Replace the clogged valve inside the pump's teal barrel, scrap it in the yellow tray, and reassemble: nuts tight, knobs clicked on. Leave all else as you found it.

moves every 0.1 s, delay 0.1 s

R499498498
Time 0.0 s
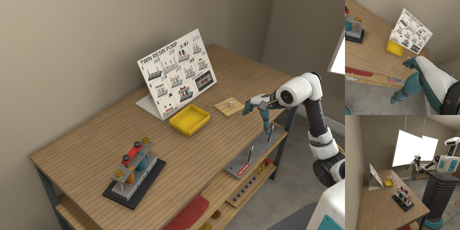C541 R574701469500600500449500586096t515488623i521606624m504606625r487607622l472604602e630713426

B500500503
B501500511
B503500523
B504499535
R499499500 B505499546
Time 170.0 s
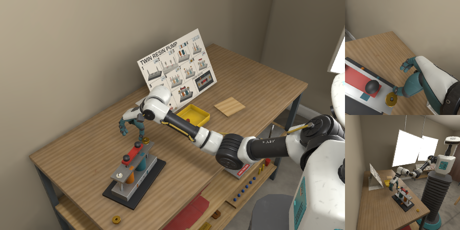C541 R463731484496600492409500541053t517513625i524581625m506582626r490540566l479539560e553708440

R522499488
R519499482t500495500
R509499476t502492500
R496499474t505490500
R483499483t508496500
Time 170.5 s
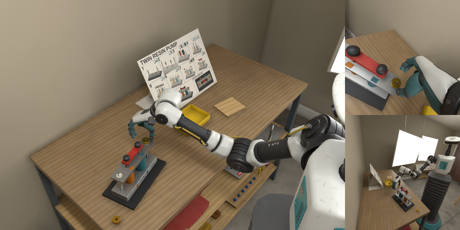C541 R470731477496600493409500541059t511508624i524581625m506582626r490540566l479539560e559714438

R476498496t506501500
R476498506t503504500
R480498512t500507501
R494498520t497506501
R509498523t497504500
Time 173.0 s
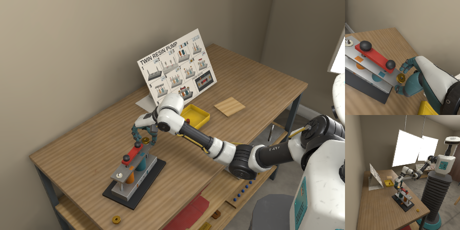C541 R474731475500600500409500541042t515518624i524574625m506575626r490540566l478540559e562717436

Rt500504500i500497500m500497500
Rt500502500
Rt500506499i500496499m500496499r500500498l501500498
Rt500501500i500499500m500498500r500500499l501500500
R501498499500497500500m501500500r500500501
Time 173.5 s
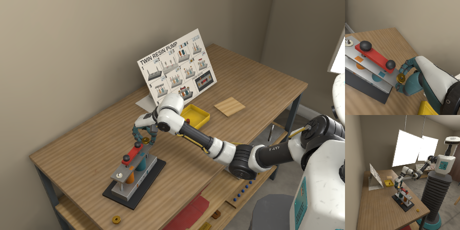C541 R474731475500600500409500541031t515524624i524570625m506570625r490540565l479539559e562717436

R501498499500483500500i500502500m500502500r500500501
R501498499501468500500i500501500m500501500
R501498500501459500500
R501498499500459500500
R501496499499473500500
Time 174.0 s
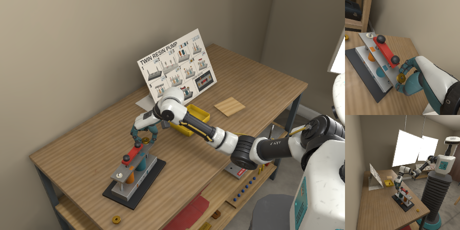C541 R474731475500600501400500491034t515522624i524572625m506571625r490540566l479539560e563711446

hold
R500496498
hold
hold
hold
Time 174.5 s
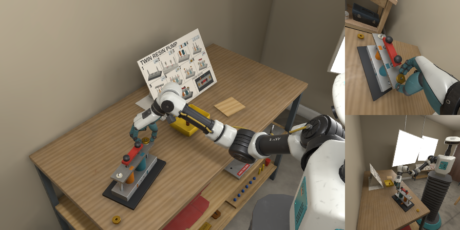C541 R474730475500600500402500481034t515522624i524572625m506571625r490540566l479539560e563709447

Rt500505500i500495500m500495500
R501498499
Rt500505500i500495500m500495500
R501498499t500505499m500498499
Rt502523493i499490497m500490496r500500498l500500498
Rt505541481i497481493m499481491r500500497
R500498499501502501500t506547474i497477490m499477488r500500497l500500497
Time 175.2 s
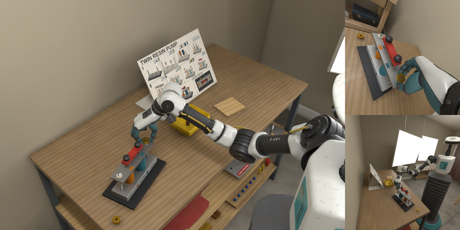C541 R474731475500600500402500482022t515528624i524565625m506565625r490540564l479539558e563709447

R500497499501506501500t506544476i497478491m499479489r500500497
R500498498500517500500t505543478m497478490r500500497l501501498
R500498498500534500500t504538482i495482493m495481492r500500497l501501498
R500498499500547500500t505532487i496485495m498484494r500500497l500501498
R500498499500552500500t506524492i497489497m501489496l500500498
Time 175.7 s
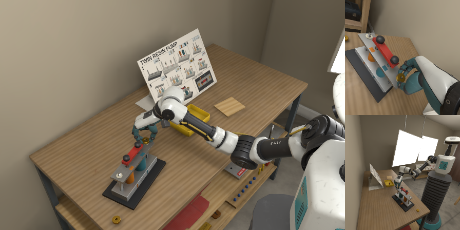C541 R474731475500600500401500515020t512529624i525564625m505565625r490540561l479540555e564713443

R500498499501541500500t507517495i498492498m500492497r500501497l500500498
R500498499501522500500t508512497i497495499m500493498l500501498
R501498500t510510498i498497499m500495498r500501498l500501498
R501498500500502500500t510509498i498498499r500501498l500501498
Rt509513497i498494498m499494498
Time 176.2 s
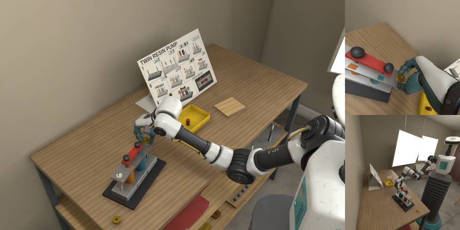C541 R474730476500600500418500557023t513527624i524566625m506565625r490541557l478542551e559717432

Rt508519494i498490497m499492497r499502499
Rt506518495i499491497r500501500
Rt502506499i500497499m500498499
Rt500498500i500502500m501502500r500499500
Rt501496500i500504500m501504500r500499500
